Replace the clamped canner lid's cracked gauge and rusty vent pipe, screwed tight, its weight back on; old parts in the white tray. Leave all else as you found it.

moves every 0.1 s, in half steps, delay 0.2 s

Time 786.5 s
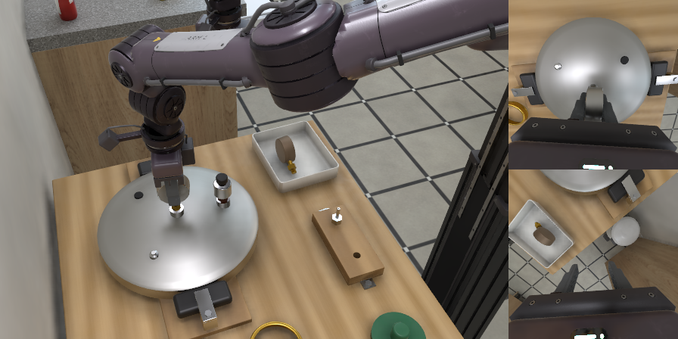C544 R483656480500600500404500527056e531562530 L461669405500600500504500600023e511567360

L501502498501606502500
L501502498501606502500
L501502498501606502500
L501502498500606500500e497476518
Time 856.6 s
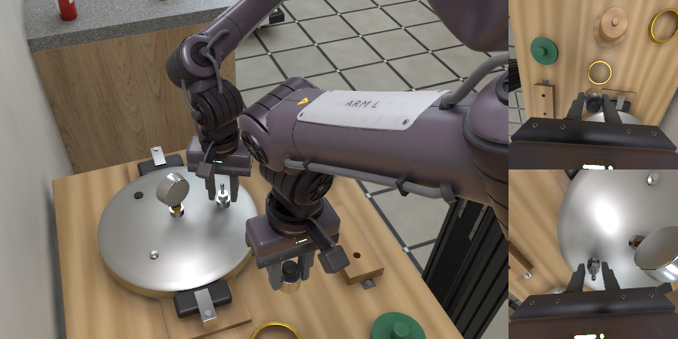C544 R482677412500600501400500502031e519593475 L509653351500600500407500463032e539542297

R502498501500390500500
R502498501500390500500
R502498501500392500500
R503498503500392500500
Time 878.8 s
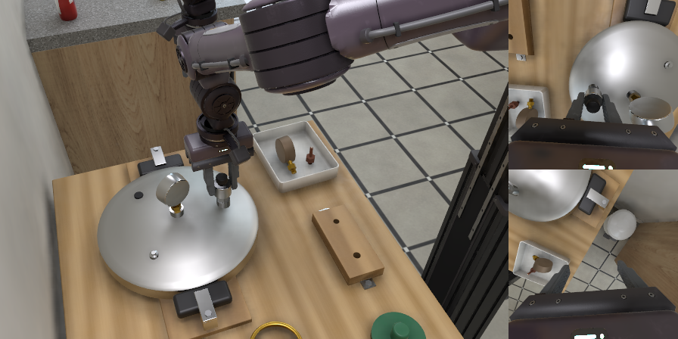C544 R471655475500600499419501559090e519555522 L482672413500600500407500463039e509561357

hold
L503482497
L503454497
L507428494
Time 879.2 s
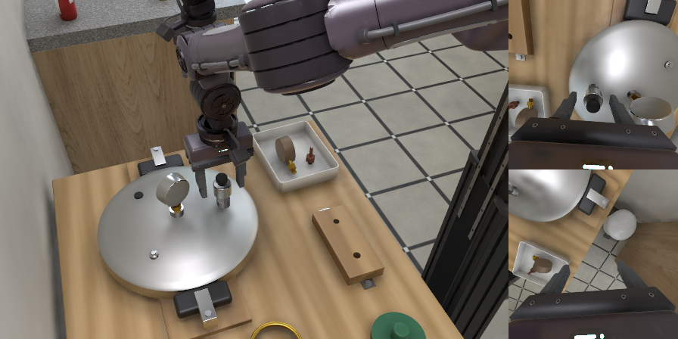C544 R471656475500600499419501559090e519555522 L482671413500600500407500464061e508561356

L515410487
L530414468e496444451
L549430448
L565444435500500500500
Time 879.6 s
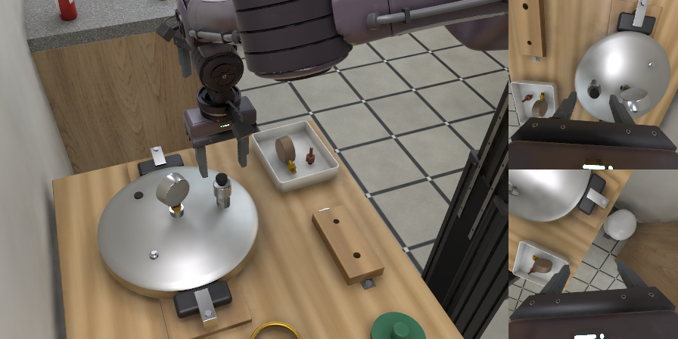C544 R471656475500600499419501559090e519555522 L485653410500600500407500464061e507550347

L569450430
L561458438
L547468455
L529480471
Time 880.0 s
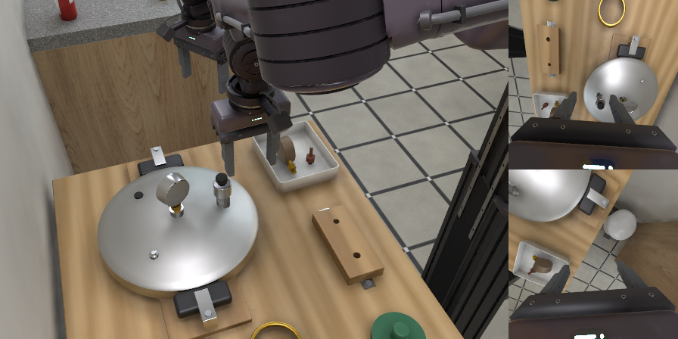C544 R471656475500600499419501559090e519555522 L497643397499600500407499463061e510544333

L513490488
hold
hold
L502500499
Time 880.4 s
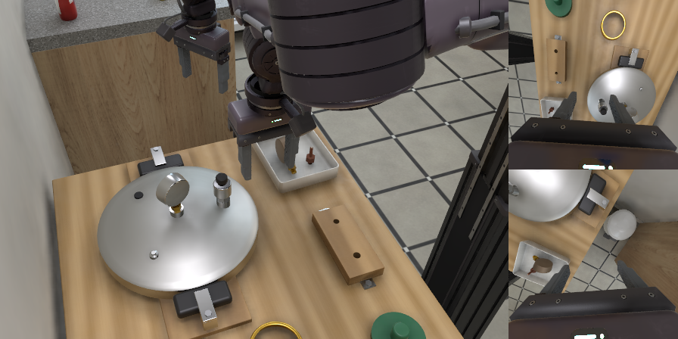C544 R471656475500600499419501559090e519555522 L502639392500600500407500463061e513541325

hold
hold
hold
hold
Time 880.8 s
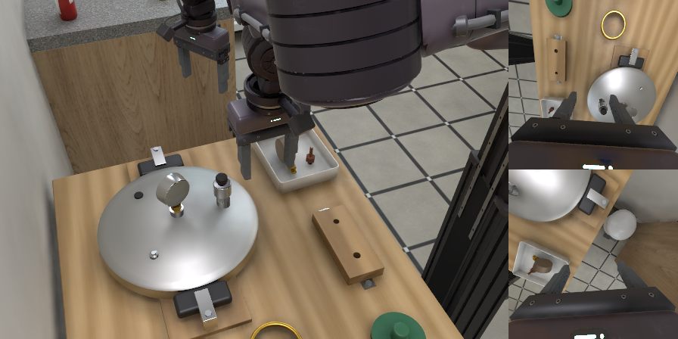C544 R471656475500600499419501559090e519555522 L502639392500600500407500463061e513541326

hold
hold
hold
hold
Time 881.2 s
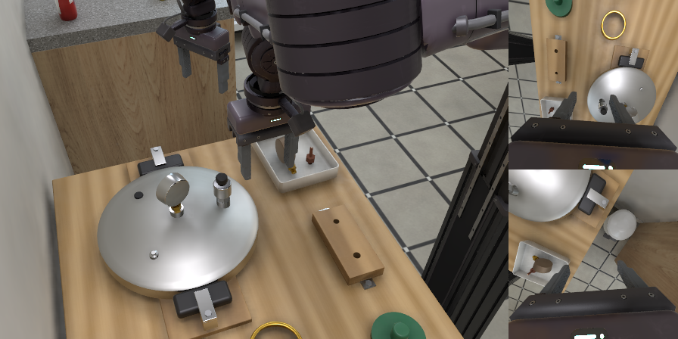C544 R471656475500600499419501559090e519555522 L502639392500600500407500463061e513541326

hold
hold
hold
hold
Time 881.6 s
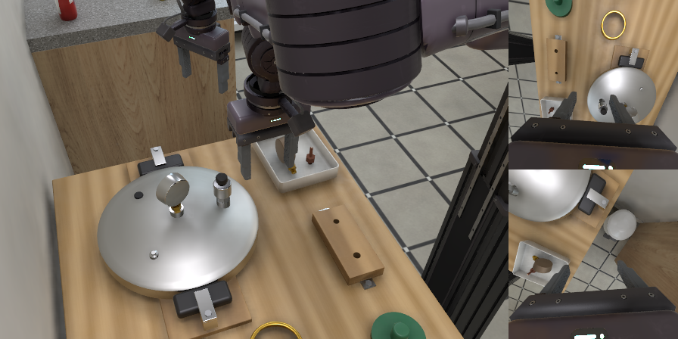C544 R471656475500600499419501559090e519555522 L502639392500600500407500463061e513541326

done
